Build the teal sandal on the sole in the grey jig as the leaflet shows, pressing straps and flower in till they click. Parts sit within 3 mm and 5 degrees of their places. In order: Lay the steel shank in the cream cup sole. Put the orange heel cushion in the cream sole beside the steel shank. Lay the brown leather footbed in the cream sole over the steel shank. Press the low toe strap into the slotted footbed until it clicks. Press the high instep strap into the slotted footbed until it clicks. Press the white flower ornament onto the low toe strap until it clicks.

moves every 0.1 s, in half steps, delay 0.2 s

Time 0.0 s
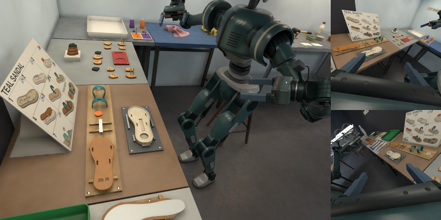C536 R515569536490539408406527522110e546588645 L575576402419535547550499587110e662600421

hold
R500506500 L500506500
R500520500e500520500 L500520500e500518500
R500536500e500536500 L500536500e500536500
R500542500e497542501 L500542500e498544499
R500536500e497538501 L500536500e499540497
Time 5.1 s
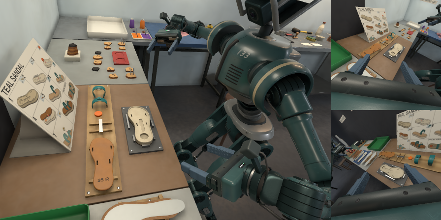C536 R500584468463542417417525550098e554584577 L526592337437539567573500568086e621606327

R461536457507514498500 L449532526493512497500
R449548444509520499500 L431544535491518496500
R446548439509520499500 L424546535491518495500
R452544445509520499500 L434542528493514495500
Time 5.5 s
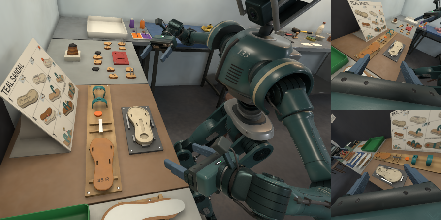C536 R492591460456546423422523558098e540598566 L516598343445544571579501561086e615599322

R457542449509518499500 L439540524493514497500e431494491
R454544448511520500500e451532426 L435542524491516496500e411534509
R447550443511522500500e453526422 L426546530489518496500
R444552440511522500500 L419550531489518496500
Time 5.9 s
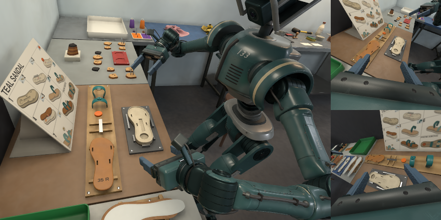C536 R483601448446551433431519570098e528608549 L502607348455550574586502552086e599597320

R445556438511524498500 L417552532489518496500
R443558437513526499500 L415554532489520496500
R443560435513526501500 L414560529487520495500
R445560436513526501500 L420564525489520496500
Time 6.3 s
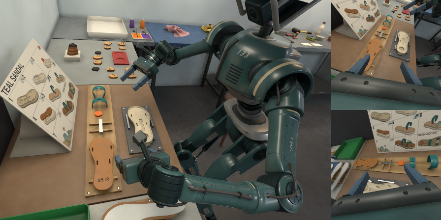C536 R471612435436557448444513582098e520614529 L485618355468557575592502538086e575604328

R447564437513526499500e460472420 L423568522489518496500
R450568440511526498500e443430437 L436562516491514496500
R451568449511526500500e450424436 L453550512493510497500
R461562457509522499500e470448433 L472532506494506498500
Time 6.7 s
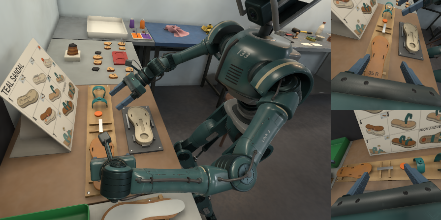C536 R460625421429561466461505592098e512609512 L469632359480564575597500525086e553601340

R472550468506516500500e485470443 L487516501
R483534483503510499500e492482465
R494514493e495486485 L500500500500500500500
R498504499e497492497
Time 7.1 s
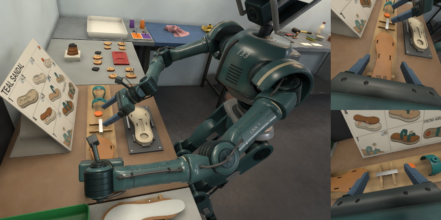C536 R454636414425562478472500596098e508602501 L466636360483566574597500522086e546598345

R500502500500500500500
hold
hold
hold
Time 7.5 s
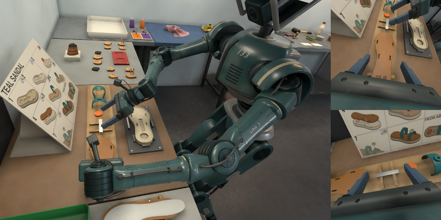C536 R454637413425563479473500596098e507600499 L466636360483566574598500522086e546598345

R493512497e497492497
R485526494500498500492e494484493
R483532494e493482491
R489530496498498499500e494484493
R493524497498500499500e496486494
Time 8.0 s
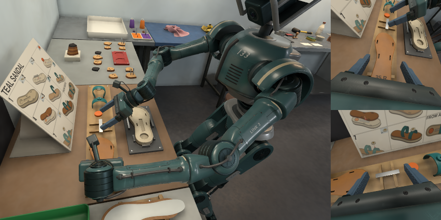C536 R452639413425563478472500596095e507599499 L466636360483566574597500522086e546598345

R496516499e498490495
Re499494497
R500502500
hold
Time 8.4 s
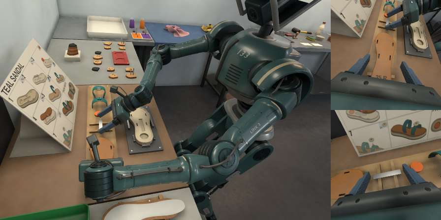C536 R450645412425563478472501596090e506596497 L466636360483566574597500522086e546598345

R500502500500500500475
hold
hold
hold
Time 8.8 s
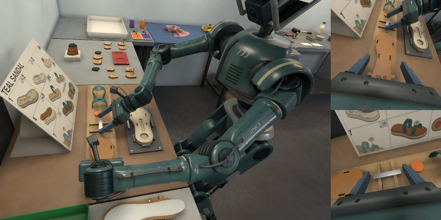C536 R450645412425563478472501596080e506596497 L466636360483566574597500522086e546598345

hold
hold
R500488500
R504476501e492478505
R524476505e488466510
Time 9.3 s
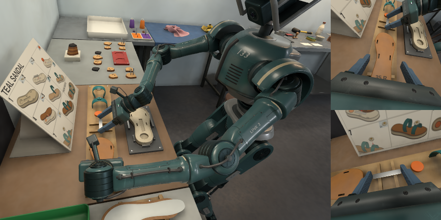C536 R450644412425563478472501596079e505595497 L466636360483566574597500522086e546598345

R550486509
R575490512
R587490514e499500519
R596492513e495484507
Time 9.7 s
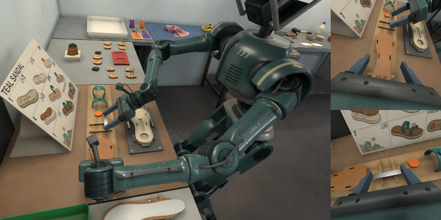C536 R457641413425563478472501596079e504591499 L466636360483566574597500522086e546598345

R594494512e493476502
R591500514500500500500e494476493
R589502513e494470483
R573504511e495472479
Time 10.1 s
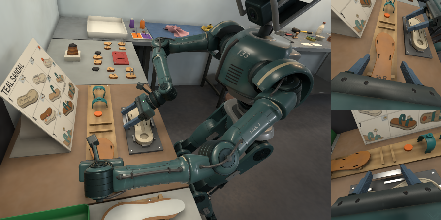C536 R479639417426563477472501596079e503588501 L466636360483566574597500522086e546598345

R557504507e497472475
R531504503e497474480
R515502501e498482489
Re499494497
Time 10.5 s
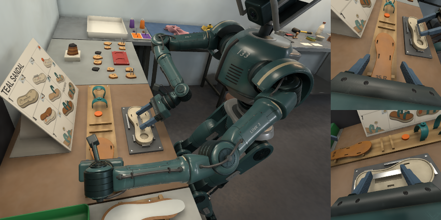C536 R491640419425563477472501596079e502582497 L466636360483566574597500522086e546598345

R500498500
hold
hold
hold
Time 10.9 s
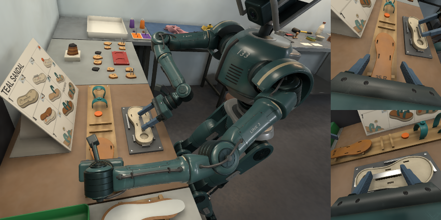C536 R492640419426563478472501596079e502581496 L466636360483566574597500522086e546598345

R499510502
R500518504
R501520503
R500514500
R500508500
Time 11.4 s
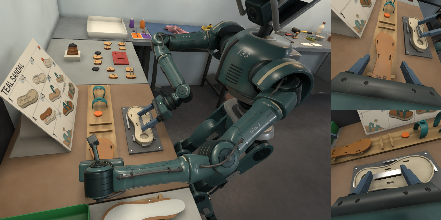C536 R492642420426563478472501596079e502583496 L466636360483566574597500522086e546598345

hold
hold
hold
R500500500502500501510
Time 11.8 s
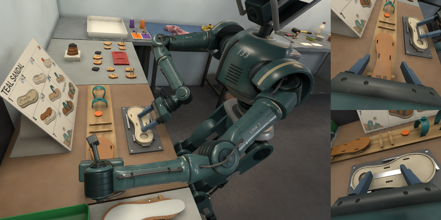C536 R492644420426563478472501596079e502584496 L466636360483566574597500522086e546598345

hold
hold
R500500500
hold
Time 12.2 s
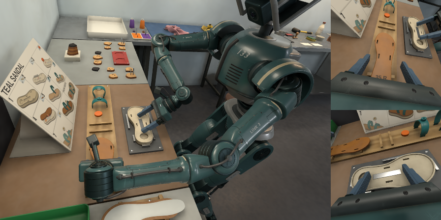C536 R492644420425563478472500596089e502583496 L466636360483566574597500522086e546598345

hold
R494488498
R484478498500500500461
R459478508e494476521
R432486521498504499500e493474534
R413488531
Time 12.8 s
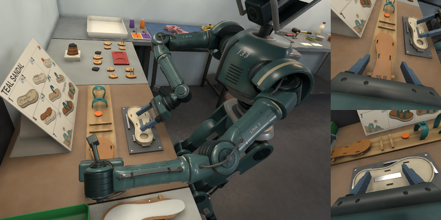C536 R488641420425563478472500596078e502581498 L466636360483566574597500522086e546598345

R404488534500506500500
R402488533501506498500
R404490532
R405496534500504500500e500484528
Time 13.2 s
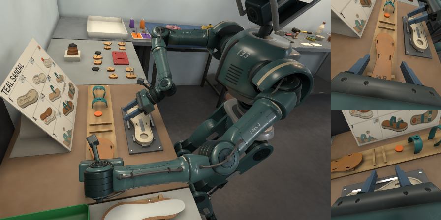C536 R471639425425563480475500597050e501577505 L466636360483566574597500522086e546598345

R408504533500504500500
R424510524
R443510519500502500500
R468506511
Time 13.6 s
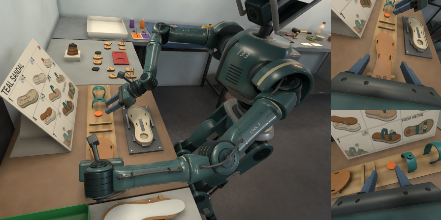C536 R450639432425564482478501597050e501575511 L466636360483566574597500522086e546598345

R488502504
hold
hold
hold
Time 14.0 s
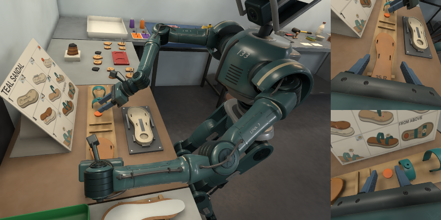C536 R446640433425564483478501598050e501576511 L466636360483566574597500522086e546598345

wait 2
R492514499
R485526499500500500494
R485532499
R488528498
R494522498
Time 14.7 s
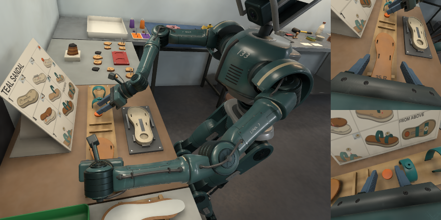C536 R443644433425564483478501598044e501579510 L466636360483566574597500522086e546598345

R498516499
hold
hold
hold
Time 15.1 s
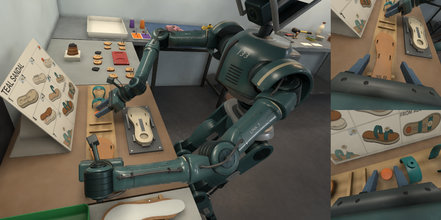C536 R443648433425564483478501598044e501581509 L466636360483566574597500522086e546598345

R500500500500500500485
hold
hold
hold
hold
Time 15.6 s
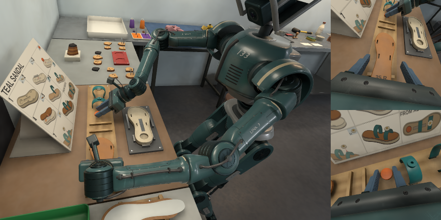C536 R443648433425564483478501598032e502581509 L466636360483566574597500522086e546598345

R500500500500500500496
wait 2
R500484500e499484504
R503468497e498474506
R525470484500498500500e497478497
R555482468500494500500
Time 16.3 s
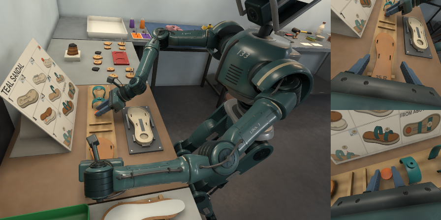C536 R443645433425563483478501598032e501580509 L466636360483566574597500522086e546598345

R580490454500490500500
R592486445500488500500
R595488442500486500500
R595490442500486500500e500494461
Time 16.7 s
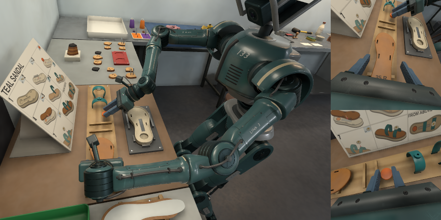C536 R458641425426564478472501596032e501577507 L466636360483566574597500522086e546598345

R597494443500488500500
R596496445500490500500
R599502444500490500500
R591504447500492500500
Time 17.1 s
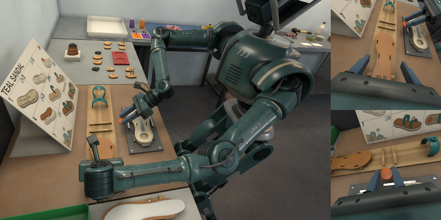C536 R478639413428563472464501593032e501578498 L466636360483566574597500522086e546598345

R579506455500494500500
R560504467500494500500e510506457
R533504481
R514502491
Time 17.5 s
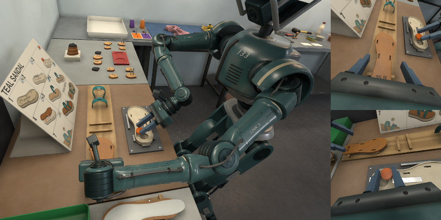C536 R493640405429563468460501591032e503581489 L466636360483566574597500522086e546598345

hold
hold
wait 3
R499508502
R499516502
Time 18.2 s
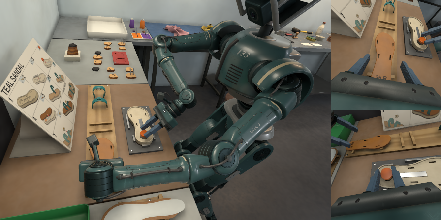C536 R496640403430563467458501591032e504581485 L466636360483566574597500522086e546598345

R500518500
R500514500
R500510500
hold
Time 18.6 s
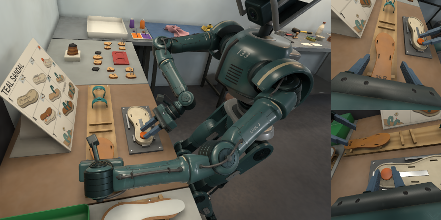C536 R496643403430563467459501591032e504583485 L466636360483566574597500522086e546598345

hold
hold
R500500500501500498510
R500500500501500498509
hold
